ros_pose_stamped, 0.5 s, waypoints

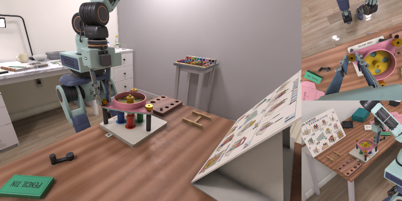R 390 -174 907, 0 0 -100, 7 100 0, 26. Base. Camera 895 -495 1153, -59 70 -40, 76 65 2
pose: {position: {x: 0.3896, y: -0.1739, z: 0.9072}, orientation: {x: -0.037, y: -0.999, z: -0.002, w: 0.001}}
gripper: {position: 0.0263}
base: {forward: 0.0000, left: 0.0000, turn_left: 0.000}

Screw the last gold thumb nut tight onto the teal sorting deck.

pose: {position: {x: 0.3888, y: -0.1761, z: 0.9071}, orientation: {x: 0.325, y: -0.946, z: 0.006, w: 0.003}}
gripper: {position: 0.0413}
base: {forward: 0.0001, left: 0.0001, turn_left: 0.000}
